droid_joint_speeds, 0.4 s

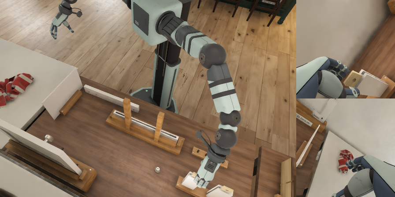R joints 147 42 42 122 53 4 -18, 492 -216 349, 0 0 -100, 100 0 0, 81, tips 13 -10 103, 18 89 104, 3 90 105, -11 90 102. L joints 147 63 -52 59 -28 -25 -30, 352 745 234, 0 0 -100, -90 -43 0, 38, tips 12 -14 105, 17 -64 106, 3 -65 105, -11 -65 102. Torso joints 815. Base. Camera 647 765 1007, -36 -46 -81, -82 58 4

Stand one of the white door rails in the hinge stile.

[0.00, 0.00, 0.00, 0.00, 0.00, 0.00, 0.00, 0.00, 0.000, 0.000, 0.000, 0.000, 0.000, 0.000, 0.000, 0.000, 0.000, 0.000, 0.000, 0.000, -0.04, 0.01, 0.05, -0.01, 0.02, 0.00, 0.00, 0.53, 0.000, 0.000, 0.000, 0.000, 0.000, 0.000, 0.000, 0.000, 0.000, 0.000, 0.000, 0.000, 0.000, 0.000, 0.000, 0.000]
